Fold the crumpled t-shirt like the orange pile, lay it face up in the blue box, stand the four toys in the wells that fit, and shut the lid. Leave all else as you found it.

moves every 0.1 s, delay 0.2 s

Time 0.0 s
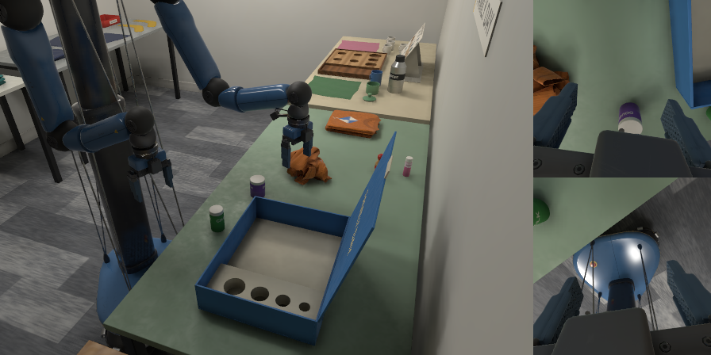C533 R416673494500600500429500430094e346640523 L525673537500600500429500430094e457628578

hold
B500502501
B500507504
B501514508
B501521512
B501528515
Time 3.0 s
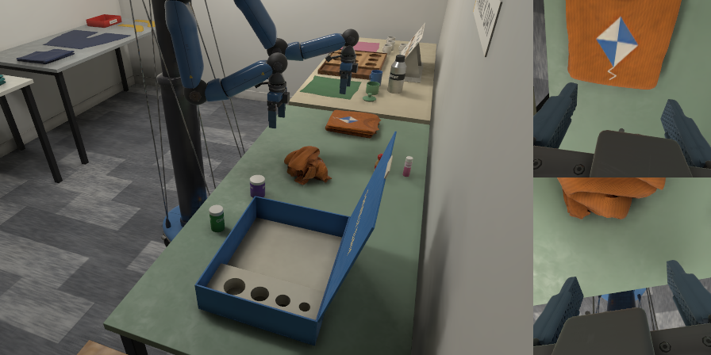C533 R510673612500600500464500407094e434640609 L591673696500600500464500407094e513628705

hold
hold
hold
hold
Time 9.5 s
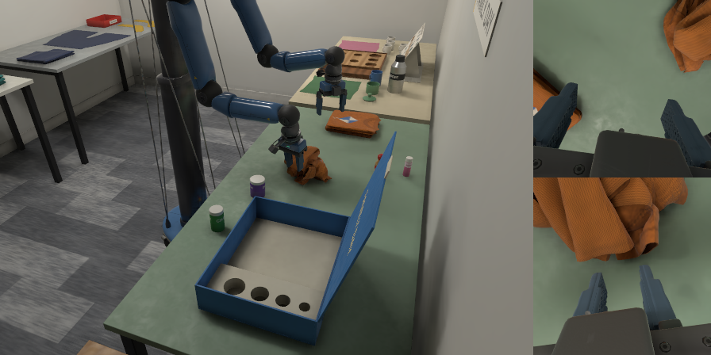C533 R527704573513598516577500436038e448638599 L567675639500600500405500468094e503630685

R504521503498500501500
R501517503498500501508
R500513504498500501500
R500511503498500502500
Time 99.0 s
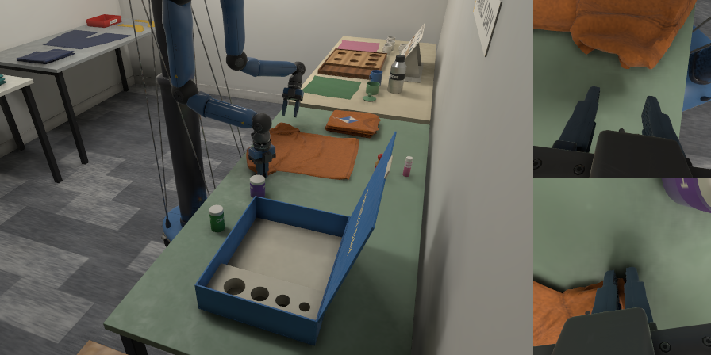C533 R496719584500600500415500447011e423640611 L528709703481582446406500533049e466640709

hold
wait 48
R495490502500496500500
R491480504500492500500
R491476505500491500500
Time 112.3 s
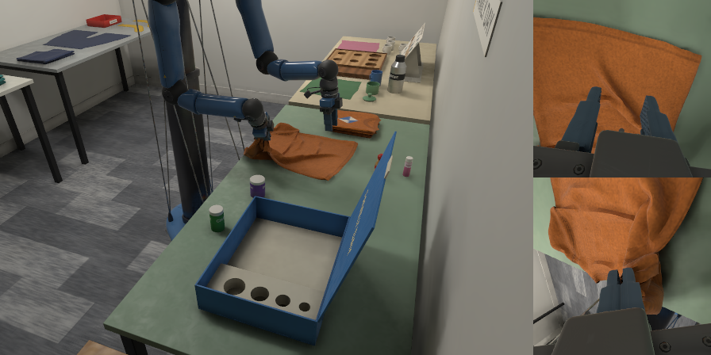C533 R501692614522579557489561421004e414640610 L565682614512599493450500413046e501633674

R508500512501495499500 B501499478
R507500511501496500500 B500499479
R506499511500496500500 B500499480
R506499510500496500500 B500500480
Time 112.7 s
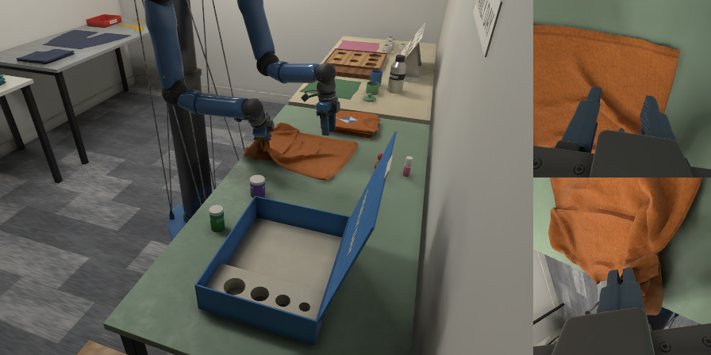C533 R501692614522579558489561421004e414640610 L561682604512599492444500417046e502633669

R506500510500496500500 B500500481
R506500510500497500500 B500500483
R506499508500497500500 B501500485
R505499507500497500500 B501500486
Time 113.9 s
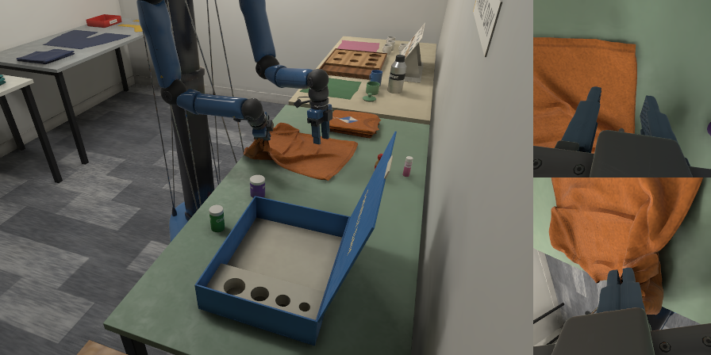C533 R501691614522579558489561421004e413640609 L552682587511599491434500425046e502633659

hold
hold
R500499500 L500501500
Re500505500 L500504500e500505500
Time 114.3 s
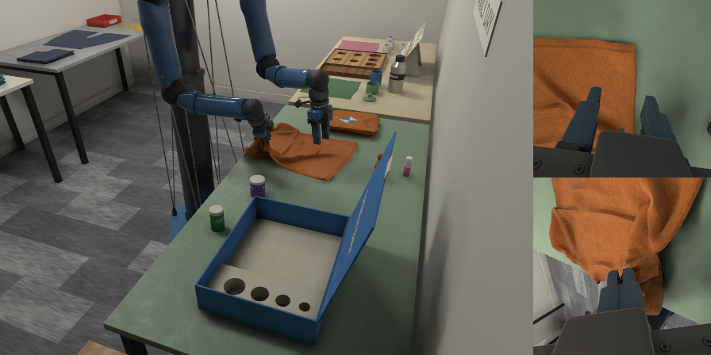C533 R501691614522579558489561421004e414640609 L552682587510599491434500425046e502634659

R500499500e499510500 L500509500e500510500
Re499514500 L500513500e500514500
Re500516500 L500515500e500516500
Re500517500 L500516500e500517500
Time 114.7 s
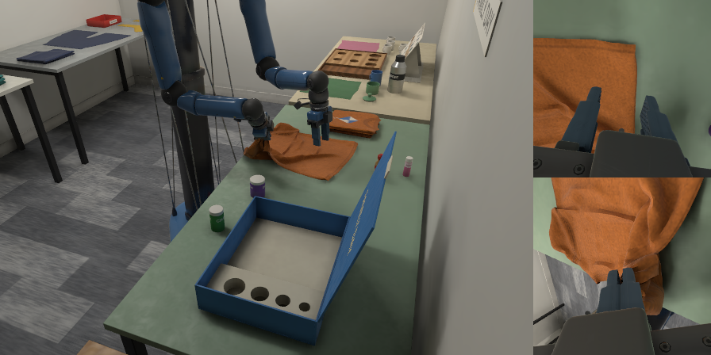C533 R501691614522579558489561421004e413642609 L552683587511599491434500425046e502636659

Re501518500 L500516500e500518500
Re501517499 L500516500e500517500
Re502515499 L500514500e500515500
R500500500e501511499 L500511500e500511500
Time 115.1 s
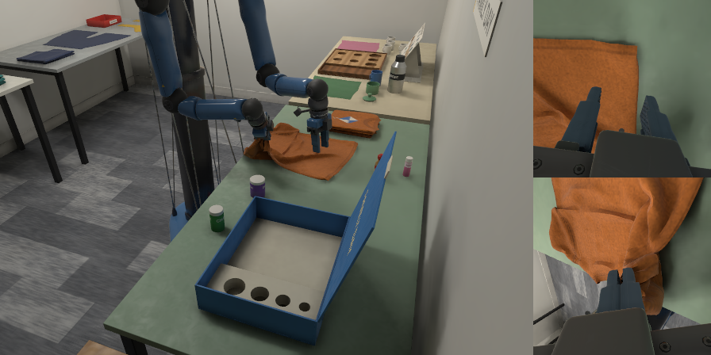C533 R501691614522579557489561421004e413649609 L552691587511599491434500425046e502643659

R500501500e501507500 L500507500e500507500
hold
hold
hold
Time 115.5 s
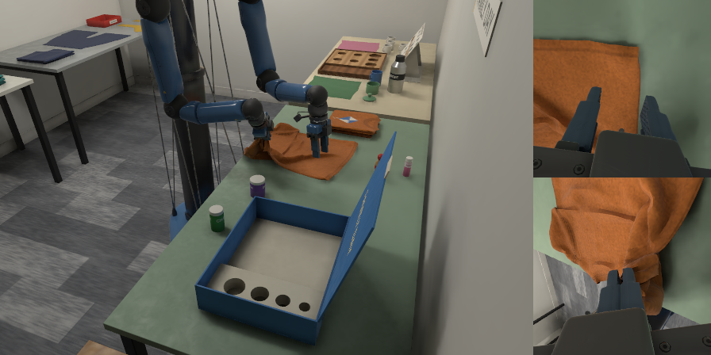C533 R501691614523579557489561421004e414655609 L552696587511599491434500425046e502648659

hold
L505514493501498501500
L510528486502495503500
R500500500 L511530484502494503500
L509526485502494503500
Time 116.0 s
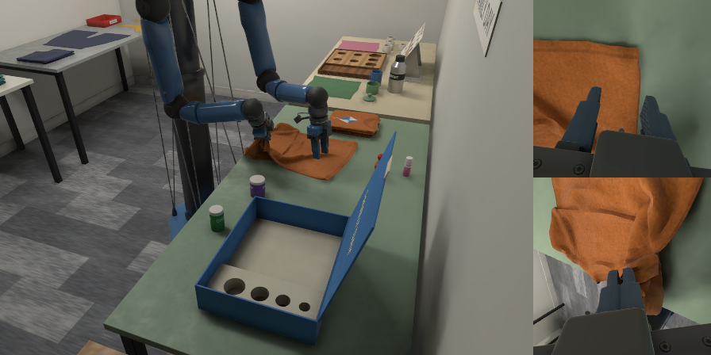C533 R501691614522579558489561421004e414655609 L553699586510599492435500424046e503648657

L506522489502494503500
L504518494502495503500
L502515498501497501500
L501513500500499500500
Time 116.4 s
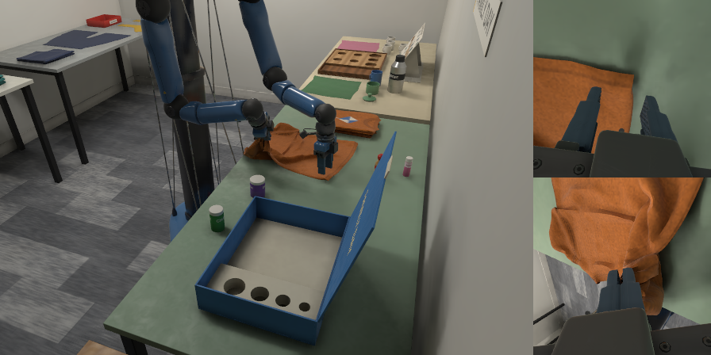C533 R501691614522579558489561421004e414655609 L557711580505600496442500419046e509642648

L500512500
L500509500
L500507500
L500505500
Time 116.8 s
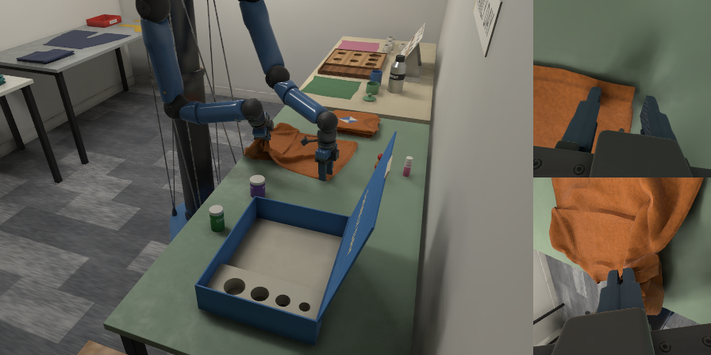C533 R501691614522579558489561421004e414655609 L557718579504600497444500417046e512639645

hold
L499502501
L499502500500500500484
hold
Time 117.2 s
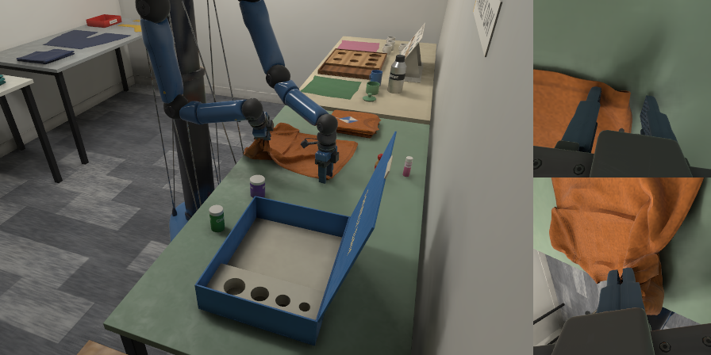C533 R501691614522579558489561421004e414655609 L558720579504600497444500417046e512639644

hold
hold
hold
hold
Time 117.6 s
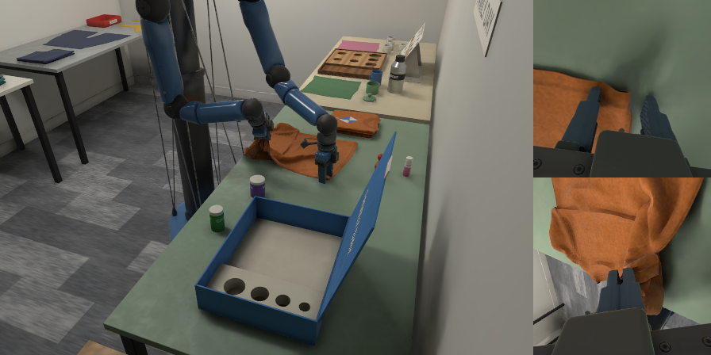C533 R501691614522579558489561421004e414655609 L558720579505600498444501417040e512639644

L499502501500500501490
L499502501500500501490
L499502500499500500495
hold
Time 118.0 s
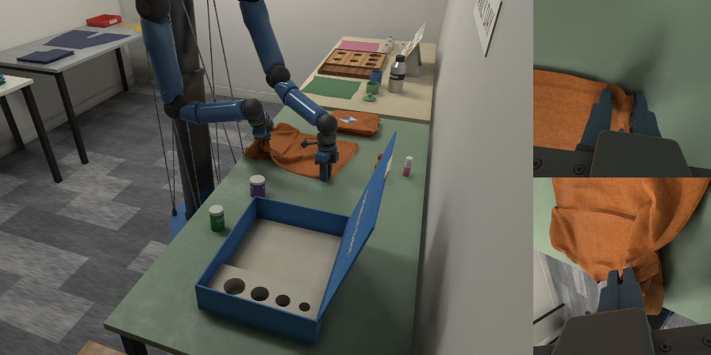C533 R501691614522579558489561421004e414655609 L558720579504600498444500417020e512639644

hold
hold
hold
L500502501500500500497
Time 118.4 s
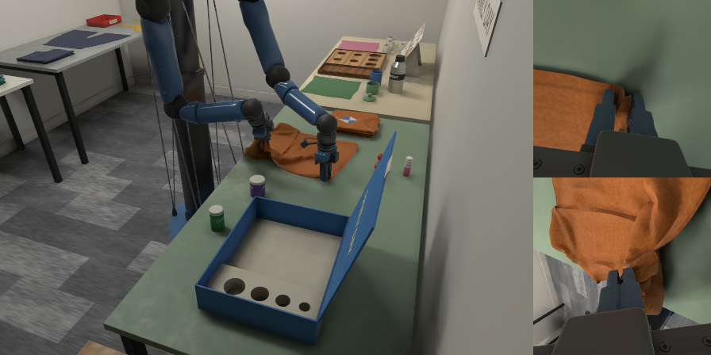C533 R501691614522579558489561421004e414655609 L557720579505600497444500417015e512639645

L500502501500500500492
L499502500500500501494
L499502500
L500502501500500500500
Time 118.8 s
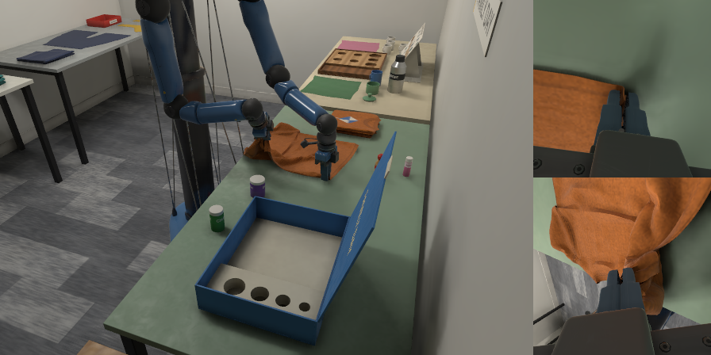C533 R501691614522579558489561421004e414655609 L558720579505600497444500417006e512639645

hold
hold
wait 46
R498503491496502503500 L504498500499499499500
R496507482492504506500 L508493499498499497500
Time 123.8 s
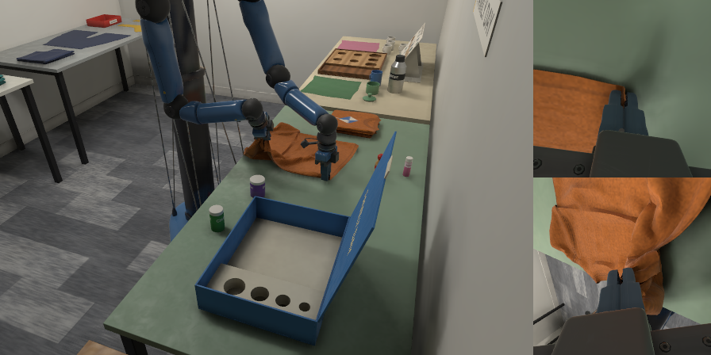C533 R501691614522579558489561421004e414655609 L558720579504600497444500417005e512639645

R496509480490505506500 L510491499498498496500
R495509480490505507500 L509491499498498497500
R494509481490505507500 L509492498498498497500
R495510481490505506500 L509494498498498496500
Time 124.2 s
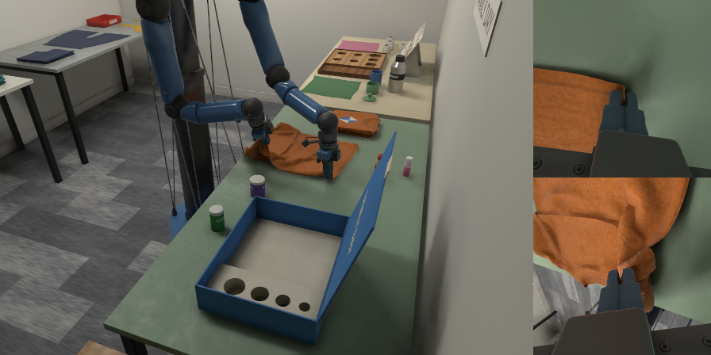C533 R500694608520585548481552417004e414655609 L560717579508600495446500416005e512640646

R495511482490505507500 L509495498498499496500
R495511483491505507500 L509497498498499497500
R494512484491504505500 L509499498497498496500
R494513485492503504500 L508500497497497495500
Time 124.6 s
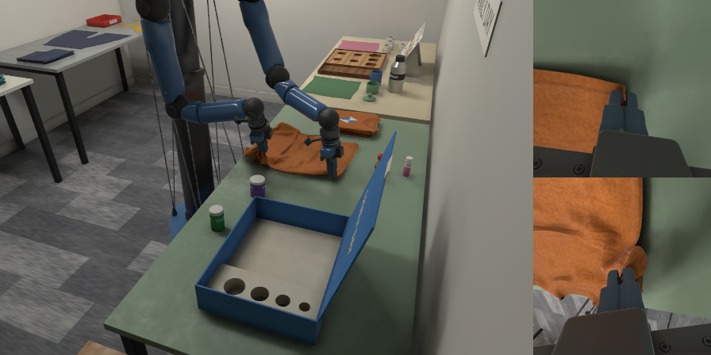C533 R497699599513593534470536412004e416654609 L564714578513599492448500415005e512640647

R494513485492503504500 L508500497498496495500
R494514485492503503500 L508500497497496495500
R494515486492503503500 L508501498497497495500
R494516486492503504500 L508503498497497495500
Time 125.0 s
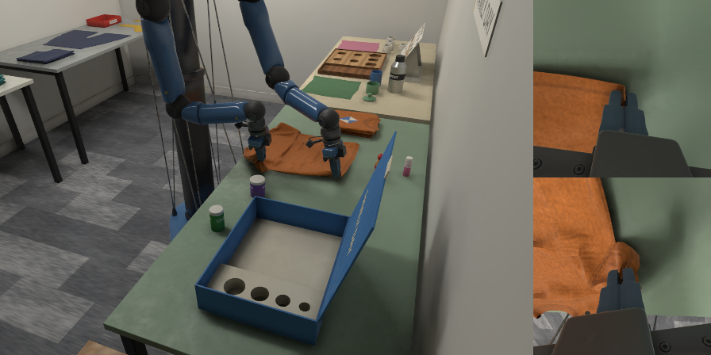C533 R495704592508597521462522410004e416654609 L568714577520597489452500412005e511640647

R495516487492503504500 L508504497497497495500
R496516488493502503500 L507504498498497495500
R497509493495501501500 L504502498499498497500
R498502497 L501500499
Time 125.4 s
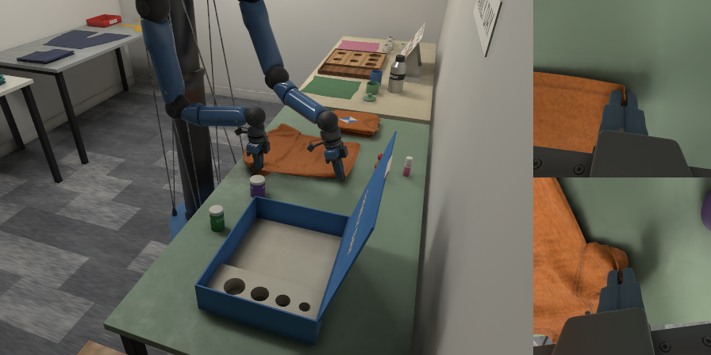C533 R492712586503600509457509410004e415654609 L572716576528595486456500410005e511641648

hold
R500500500
hold
hold
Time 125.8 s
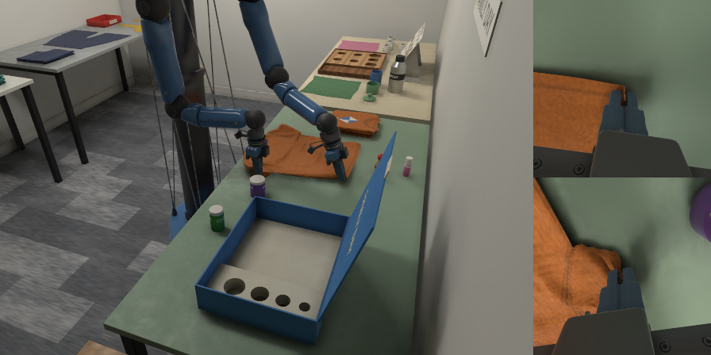C533 R491714584502600505456505410004e415655609 L573716575531594486458500409005e511641647

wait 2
R500497501501500500500 L500498501
R502486506503499499500 L501492503499500500500
R504474511505497498500 L502485505497499501500
R505470514506496498500 L502482506497499501500
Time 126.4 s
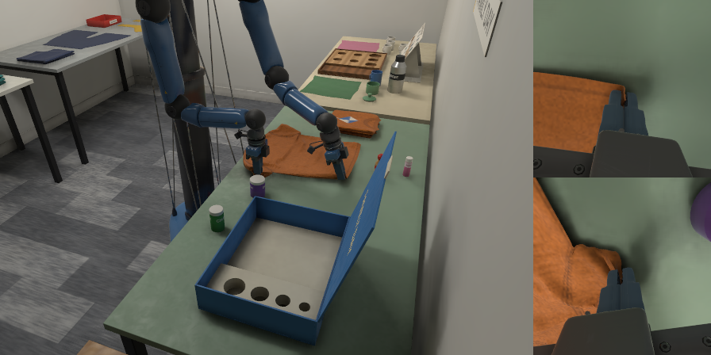C533 R491714584502600505456506410004e415655609 L573716575531594486458500409005e511641648

R506472515506496497500 L502484507497499501500
R506476516506496497500 L503486507497499501500
R506480517507496497500 L504488509498499501500
R508483519508497496500 L504490509497499502500
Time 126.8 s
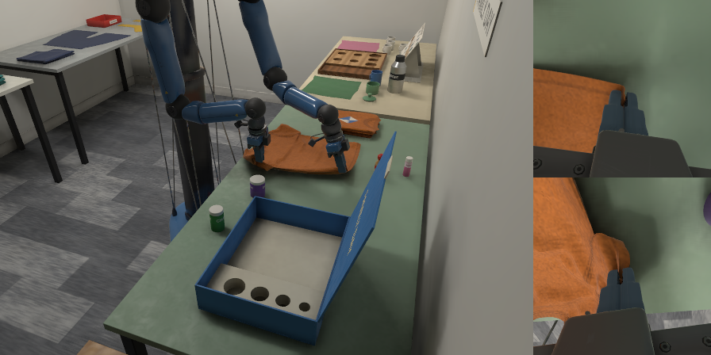C533 R494702590506599513462515409004e416654609 L574709578530594482459495409005e509644652

R508485522509498496500 L504492510496499502500
R509486524510497496500 L505493512496498502500
R509487526511497495500 L505493513496498502500
R509489526511498495500 L505494514496498501500
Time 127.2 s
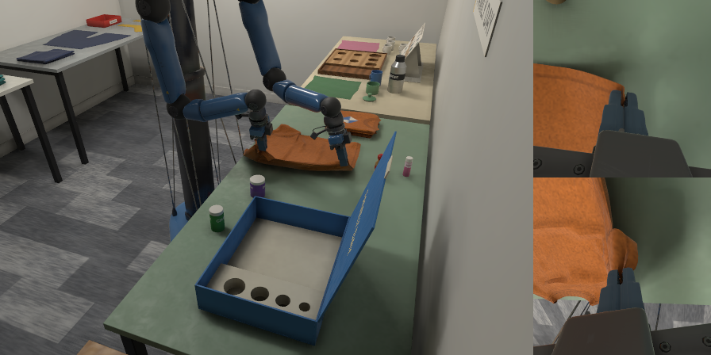C533 R497694598510596525467527410004e417654609 L576704582528594478460490409005e509646657

R510491527510498495500 L505494514496498501500
R510493527510497495500 L505496513496499502500
R510495527510497495500 L505497512496499502500
R509498525507498496500 L504500512496499502500
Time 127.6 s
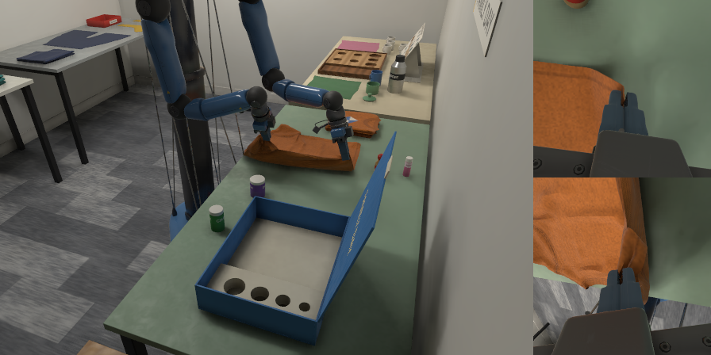C533 R501689610516590541473543414004e417654609 L578702588526593473463483408005e507648662

R509502524503498497500 L504502511496499502500
R509507524501497498500 L504504510496500501500
R509510524500497498500 L504506511496500501500
R509512523500498498500 L504508510496500502500
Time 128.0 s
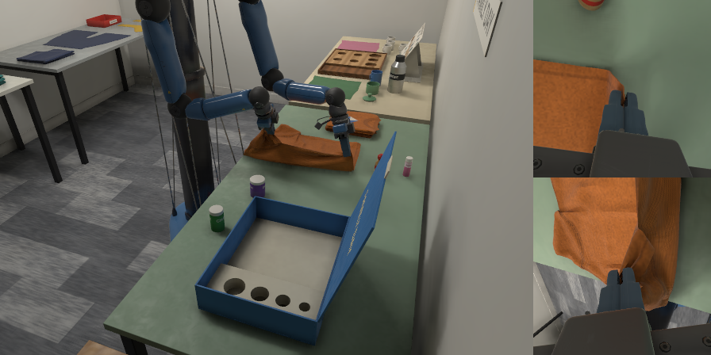C533 R505688621519584550479553418004e418654610 L580702593524591467465476409005e507649666

R508513523501498498500 L504509509496500502500
R508514522501498498500 L503510508495500501500
R507515520500498498500 L502510507495500501500
R506517517497498499500 L502510506496499501500
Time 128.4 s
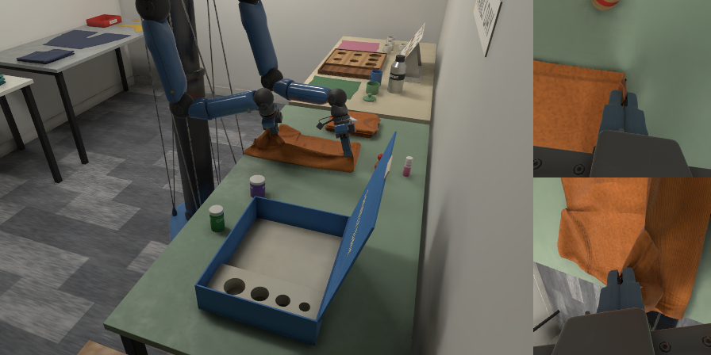C533 R509694632519584551484554418004e419654611 L582705598521590461466470411005e506650669

R505519515494498501500 L501510504497500501500
R505522514493499502500 L501511503497500502500
R505524513493499502500 L502512503497500502500
R504526512493499502500 L501513502496500501500
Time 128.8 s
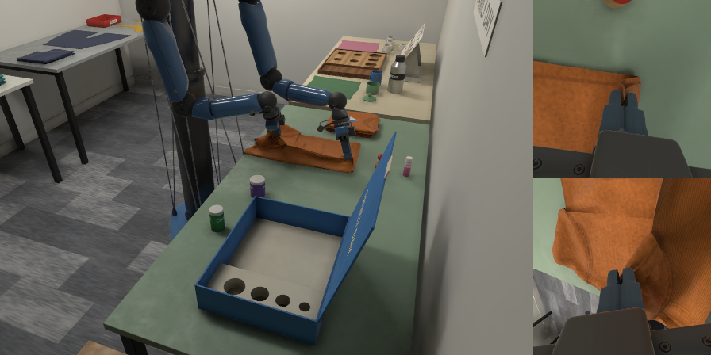C533 R512701640518586548487551415004e422654612 L582710600520587456467464413005e506651672

R503526510493499502500 L501512502496500501500
R502515506 L500508501
hold
hold
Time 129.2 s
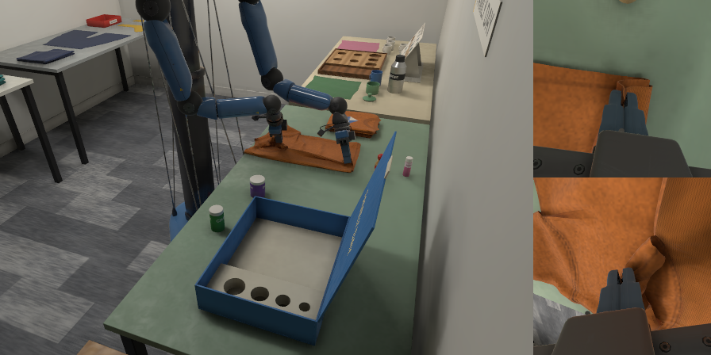C533 R514713646514591539487541410004e426653615 L583715601518585451468458415005e506651673

R499500499
hold
R499499498498500500500 L500498498499500500500
R499497497497500501500 L500497496498500501500
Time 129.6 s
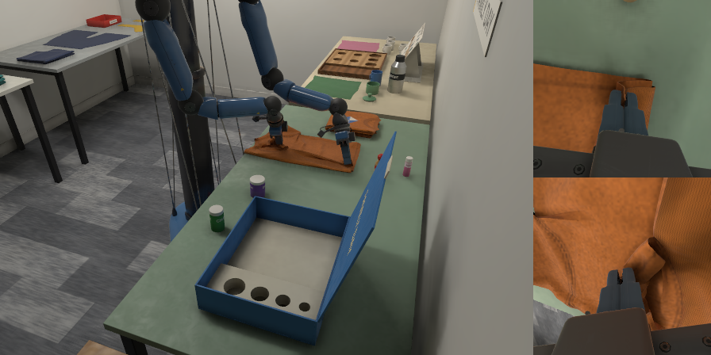C533 R514714646515591538487540409004e427653615 L583716601518585451468458415005e507651672

R498498496497500501500 L500497495498500501500
R499499496497500501500 L500498496498500501500
R498501496497500501500 L499500496497500501500
R499502496497500501500 L499502496497500501500
